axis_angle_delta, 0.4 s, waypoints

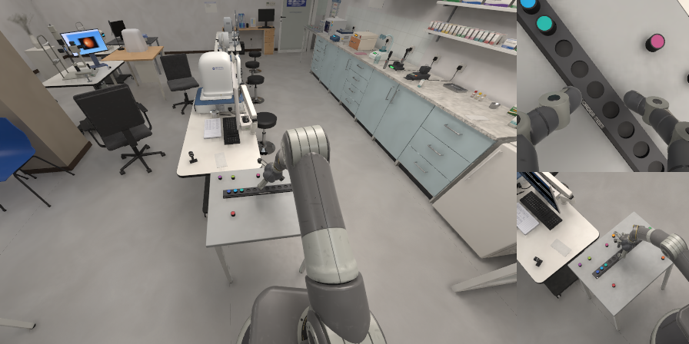R 735 189 86, 25 37 -90, 88 -47 5, 44, tips 0 -35 176, 30 124 157, 0 32 178, -30 124 157. Camera 21 163 898, 70 5 -72, 8 -100 0

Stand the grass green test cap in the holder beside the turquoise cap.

position: 3.1 -15.0 0.0; rotation: 0.07 0.01 -1.00 7.4; gripper: 4.4; thumb: 0.0 0.0 0.0; index: 0.0 0.0 0.0; middle: 0.0 0.0 0.0; ring: 0.0 0.0 0.0
